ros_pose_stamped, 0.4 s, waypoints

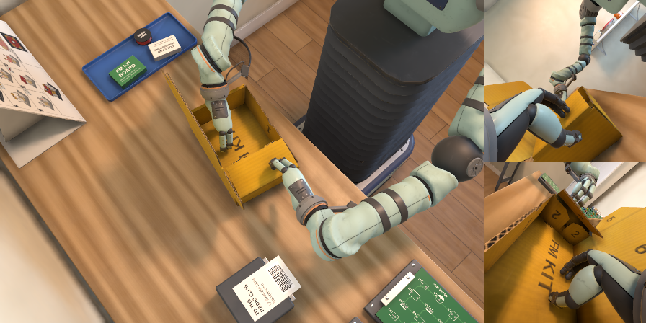R 546 -77 18, 10 6 -99, 52 85 10, 35, tips 13 16 104, 18 63 105, 3 63 105. L 528 104 87, -11 -55 -83, 9 82 -56, 36, tips 13 -15 105, 18 -64 105, 3 -64 105. Base. Camera 816 319 979, -25 -31 -92, -76 65 -1
right_pose: {position: {x: 0.5460, y: -0.0771, z: 0.0176}, orientation: {x: 0.270, y: 0.961, z: 0.041, w: 0.039}}
right_gripper: {position: 0.0345}
right_thumb: {thumb_x: 0.0129, thumb_y: 0.0157, thumb_z: 0.1044}
right_index: {index_x: 0.0179, index_y: 0.0629, index_z: 0.1053}
right_middle: {middle_x: 0.0030, middle_y: 0.0628, middle_z: 0.1049}
left_pose: {position: {x: 0.5277, y: 0.1039, z: 0.0869}, orientation: {x: -0.059, y: -0.954, z: 0.292, w: 0.041}}
left_gripper: {position: 0.0361}
left_thumb: {thumb_x: 0.0126, thumb_y: -0.0152, thumb_z: 0.1046}
left_index: {index_x: 0.0177, index_y: -0.0639, index_z: 0.1051}
left_middle: {middle_x: 0.0034, middle_y: -0.0639, middle_z: 0.1051}
base: {forward: 0.0000, left: 0.0000, turn_left: 0.000}

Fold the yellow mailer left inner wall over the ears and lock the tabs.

right_pose: {position: {x: 0.5464, y: -0.0779, z: 0.0062}, orientation: {x: 0.270, y: 0.961, z: 0.047, w: 0.042}}
right_gripper: {position: 0.0355}
right_thumb: {thumb_x: 0.0108, thumb_y: 0.0154, thumb_z: 0.1051}
right_index: {index_x: 0.0179, index_y: 0.0630, index_z: 0.1053}
right_middle: {middle_x: 0.0030, middle_y: 0.0624, middle_z: 0.1051}
left_pose: {position: {x: 0.5293, y: 0.0779, z: 0.0733}, orientation: {x: -0.061, y: -0.982, z: 0.177, w: 0.024}}
left_gripper: {position: 0.0366}
left_thumb: {thumb_x: 0.0131, thumb_y: -0.0151, thumb_z: 0.1045}
left_index: {index_x: 0.0177, index_y: -0.0641, index_z: 0.1054}
left_middle: {middle_x: 0.0033, middle_y: -0.0636, middle_z: 0.1053}
base: {forward: 0.0000, left: 0.0004, turn_left: 0.000}
